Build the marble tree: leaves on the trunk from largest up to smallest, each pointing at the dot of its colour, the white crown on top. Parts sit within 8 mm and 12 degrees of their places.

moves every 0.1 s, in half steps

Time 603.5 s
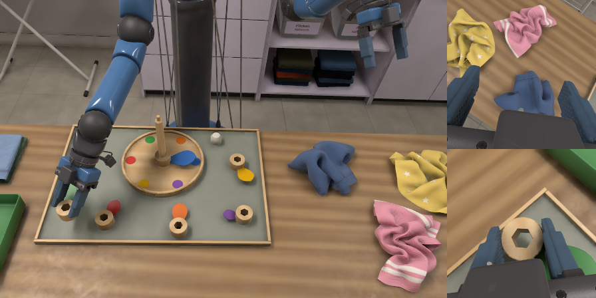C550 R410709371465574442415500552046e447650484 L609635439529574439410500457094e566647527

R552428553498490501500
R552432555500490500500
R555436556500490500500
R556440558500490500500
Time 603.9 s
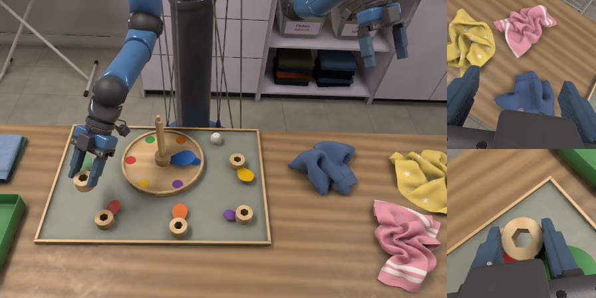C550 R423691385470573439410500544046e451654500 L609635439529574439410500457094e566647527

R559442559500492500500
R559444560500492500500
R560446562500492500500
R563450563500492500500
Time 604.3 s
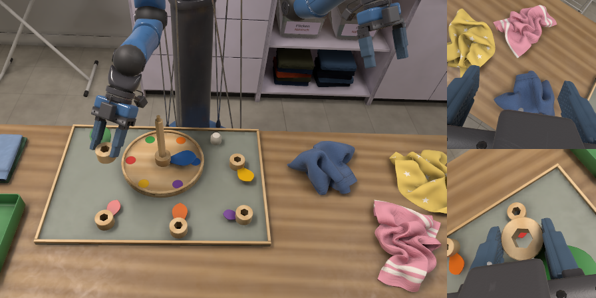C550 R435680396473573437408500539046e452655512 L609635439529574439410500457094e566647527

R566456566500490500500
R569464567500490500500
R568472565502492499500
R566480564502492499500
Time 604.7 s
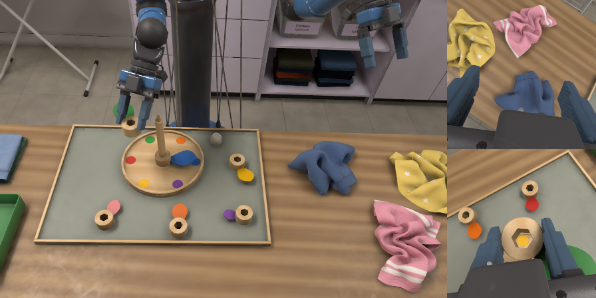C550 R452670412478573436405500532046e451655524 L609635439529574439410500457094e566647527

R559488559500494500500
R550496549500496500500
R539500537500496500500
R527502525
